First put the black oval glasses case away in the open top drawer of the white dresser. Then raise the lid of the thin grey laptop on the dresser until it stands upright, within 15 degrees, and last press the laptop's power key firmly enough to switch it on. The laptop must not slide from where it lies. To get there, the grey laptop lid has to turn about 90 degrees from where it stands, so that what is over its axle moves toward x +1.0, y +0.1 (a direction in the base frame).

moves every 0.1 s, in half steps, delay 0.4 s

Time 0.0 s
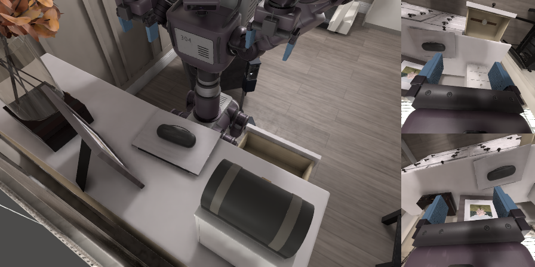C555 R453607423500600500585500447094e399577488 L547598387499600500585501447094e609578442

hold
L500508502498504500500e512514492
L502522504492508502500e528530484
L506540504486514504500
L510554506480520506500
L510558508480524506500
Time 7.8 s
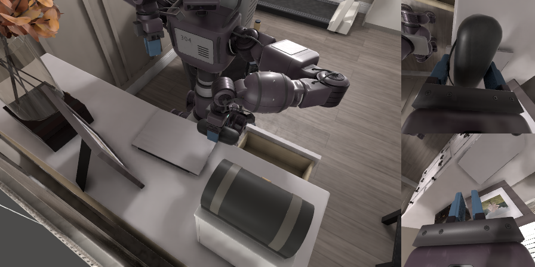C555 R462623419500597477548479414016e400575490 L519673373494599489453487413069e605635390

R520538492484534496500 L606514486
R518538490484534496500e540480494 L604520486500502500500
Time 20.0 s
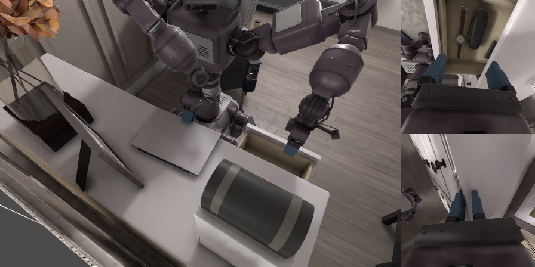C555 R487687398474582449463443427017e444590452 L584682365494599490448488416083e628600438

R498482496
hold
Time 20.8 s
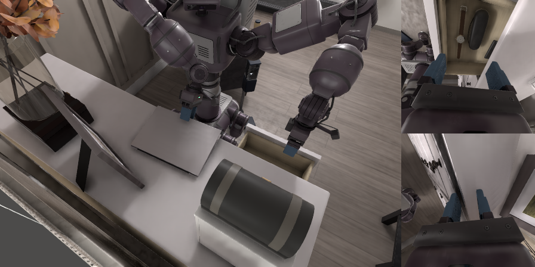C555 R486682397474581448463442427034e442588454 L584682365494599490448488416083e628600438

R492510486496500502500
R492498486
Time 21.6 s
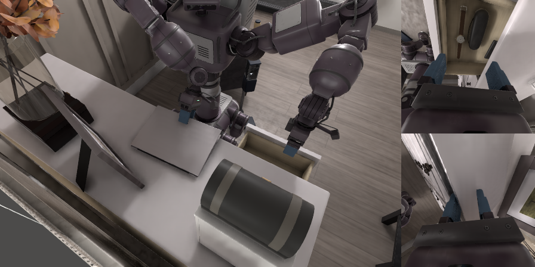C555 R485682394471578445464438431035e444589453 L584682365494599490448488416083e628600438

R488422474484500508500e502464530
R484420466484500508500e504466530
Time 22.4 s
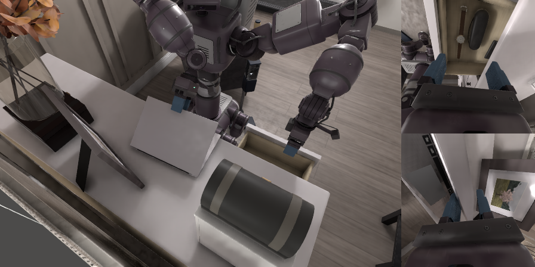C555 R480656385465565432470424442034e444577463 L584682365493599490448488416083e628600438

R466464432494500502500e494512488
R468474434
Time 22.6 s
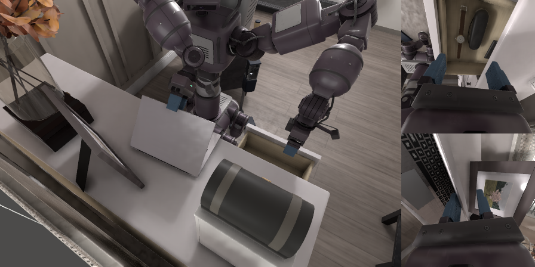C555 R477649379463559428473419447035e443576464 L584681365494599490448488416083e628600438

R468480438
R472488444
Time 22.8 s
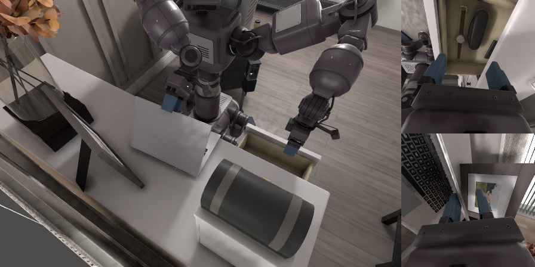C555 R474644373462555425475416451034e443576464 L584682365494599490448488416083e628600438

R476492452
R482496462
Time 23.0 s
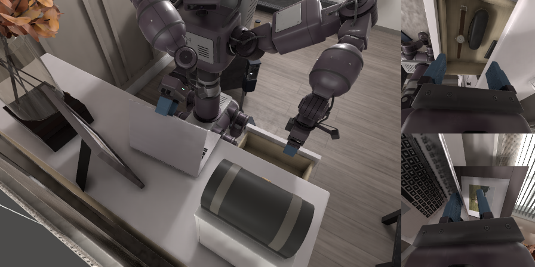C555 R471640366461554425475416452034e442577463 L584681365494599490447488416083e628599438

R486498470
R490500480
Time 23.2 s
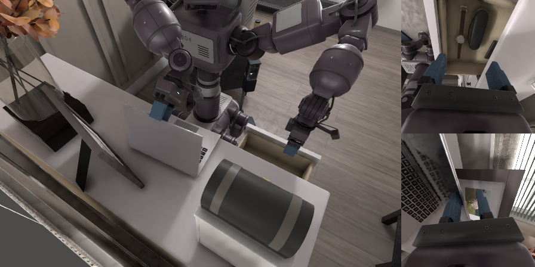C555 R467638360461554425475416452034e441579461 L584682365494599490447488416083e628599438

R492500486
hold
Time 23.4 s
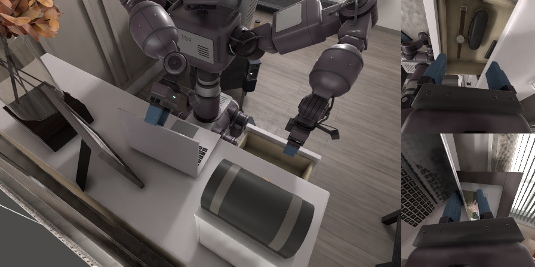C555 R465638356461554425475416452034e440582459 L584682365494599490448488416083e628599438

hold
hold
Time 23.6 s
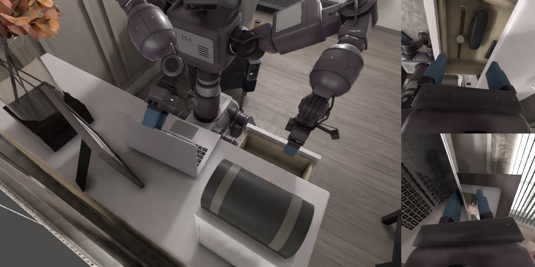C555 R464638353461554425475416452034e440584457 L584682365494599490448488416083e628599438

R508492516
R514486534500500500466
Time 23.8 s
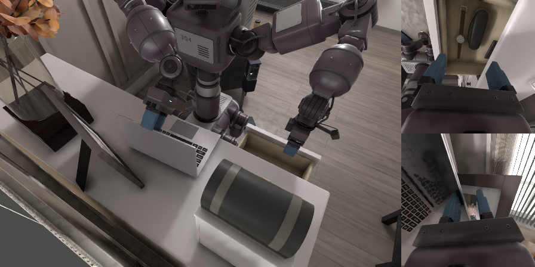C555 R463638352461554425475416452034e440585457 L584682365494599490448488416083e628599438

R510492554504500502500e496464532
R494514566512502502500e488468530
R468544564520502502500e474480524
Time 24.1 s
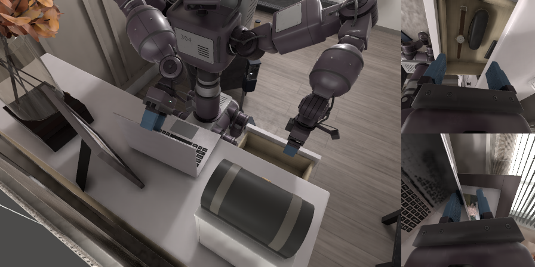C555 R463638352461553425475415453034e440585457 L584682365494599490448488416083e628599438

R448566554524502502500e458498512
R438580550526502502500e452510504
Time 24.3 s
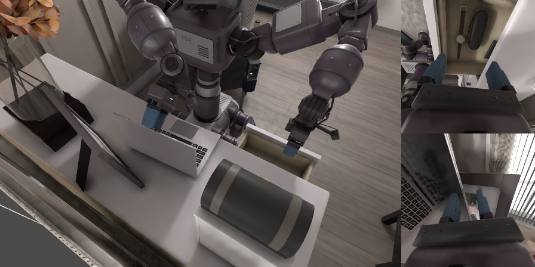C555 R464636355461553425475415453034e440582458 L584682365494599490448488416083e628599438

R438580548526504502500
R440580550526504502500
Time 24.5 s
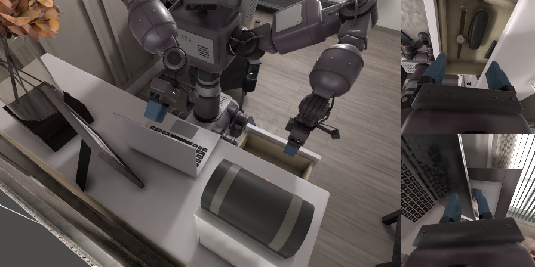C555 R464637361460555427476417450026e439579462 L584681365493599490448488416083e628599438

R440580544526502504500
R440586530522502502500
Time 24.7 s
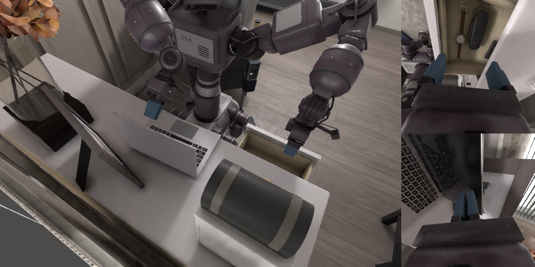C555 R460643367460561431476421444000e435578463 L584682365493599490448488416083e628600438

R446590512518502502500e476538478
R460584490
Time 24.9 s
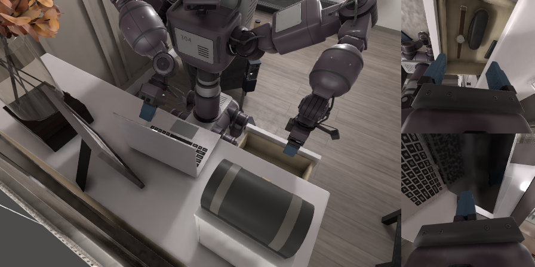C555 R453652372459566438476426437000e430580463 L584682365494599490448488416083e628599438

R474574474
R482554470
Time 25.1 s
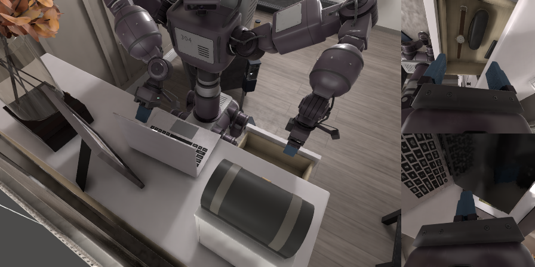C555 R447660377457571444477432431000e426582463 L584681365493599490448488416083e628599438

R488540478
R494518488500500500500
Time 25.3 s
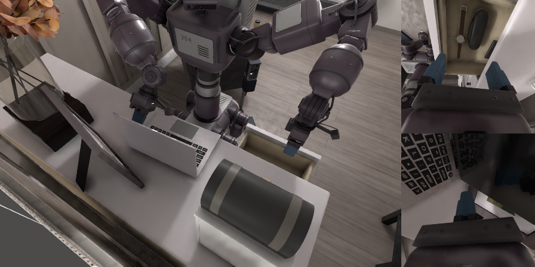C555 R441669379457574449476436427000e422585461 L584682365494599490448488416083e628600438

R498508496
hold
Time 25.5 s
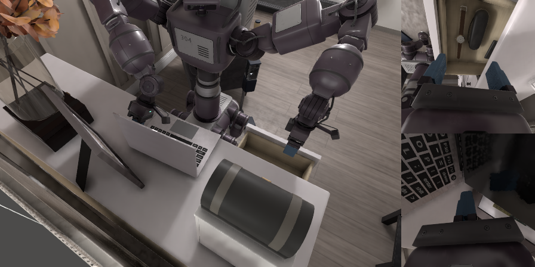C555 R439676376456575450477437426000e422590458 L584682365494599490448488416083e628600438

hold
hold
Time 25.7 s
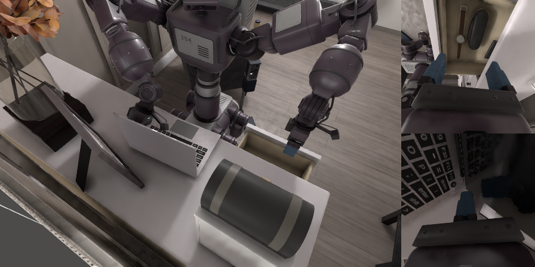C555 R437681374456575450477437426000e422594455 L584682365494599490447488416083e628599438

hold
R502504500
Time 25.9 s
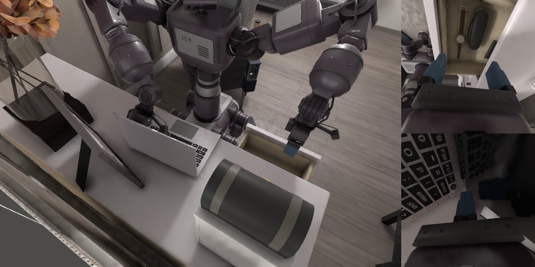C555 R437682373456575450477437426000e422595455 L584681365494599490448488416083e628599438

R502510500
R502512500
R502512500
R502510500
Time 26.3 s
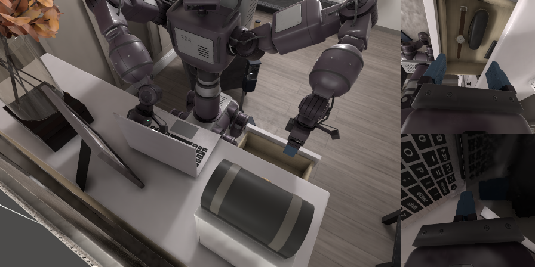C555 R437682373456575450477437426000e422595455 L584682365494599490448488416083e628600438

R502510500
R500510500
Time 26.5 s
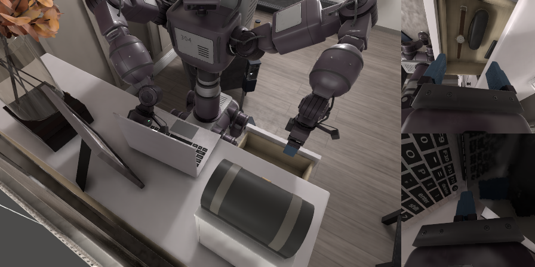C555 R437683373456575451477437426000e422596454 L584682365494599490448488416083e628599438

R500510500
R500510500
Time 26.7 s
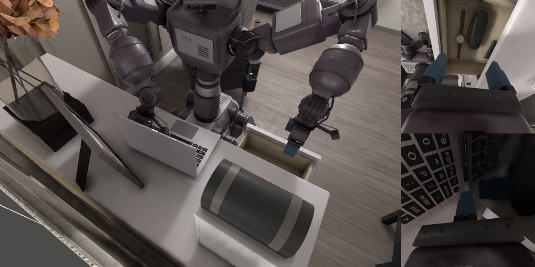C555 R437684373456575450477437426000e422596454 L584682365494599490448488416083e628600438

R500510500
R500510500
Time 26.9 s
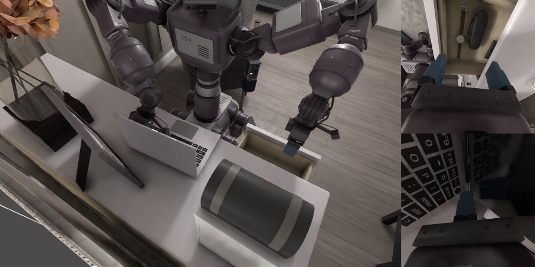C555 R437685373456575450477437426000e422597453 L584682365494599490448488416083e628600438

R500510500
R500512500
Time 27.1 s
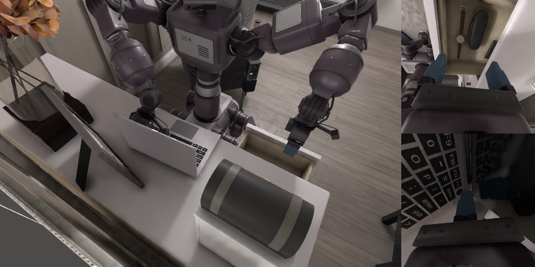C555 R437686373456575450477437426000e422597453 L584682365494599490448488416083e628600438

R500500500
hold
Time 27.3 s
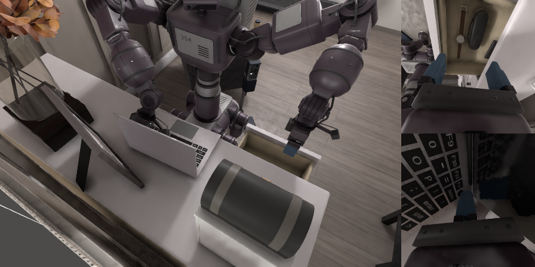C555 R437687373456575450477437426000e422598453 L584682365494599490448488416083e628600438

hold
hold
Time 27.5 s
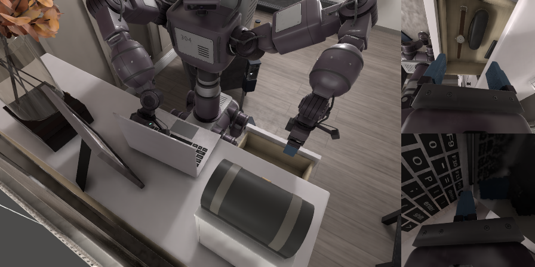C555 R437687373456575450477437426000e422598453 L584681365494599490448488416083e628599438

hold
hold
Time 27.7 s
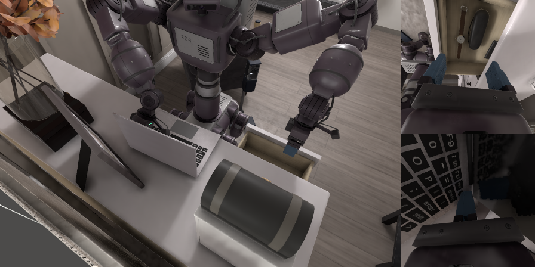C555 R437687373456575450476437426000e422598453 L584682365494599490448488416083e628600438

R500492500
R502480502
